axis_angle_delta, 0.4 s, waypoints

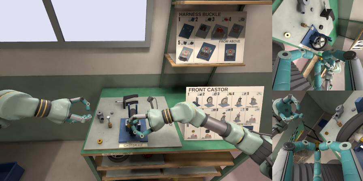R 434 48 181, -2 92 -40, 18 -39 -90, 9, tips 0 -13 132, 11 6 132, -10 5 132. L 442 233 229, 45 -63 -64, 84 4 55, 26, tips 0 21 132, 19 -10 132, -18 -11 132. Base. Camera 112 6 614, 80 5 -59, 6 -100 0

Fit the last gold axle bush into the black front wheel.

right position: 2.8 2.2 3.4; rotation: 0.89 0.41 -0.22 21.9; gripper: 0.0; thumb: 0.0 0.6 -0.3; index: -0.7 -0.5 -0.5; middle: 0.8 -0.4 -0.6
left position: 1.0 -8.2 0.1; rotation: -0.27 -0.74 -0.62 41.0; gripper: 2.6; thumb: 0.0 0.0 0.0; index: 0.0 0.0 0.0; middle: -0.1 0.0 0.0
base: 0.0 0.0 0.0
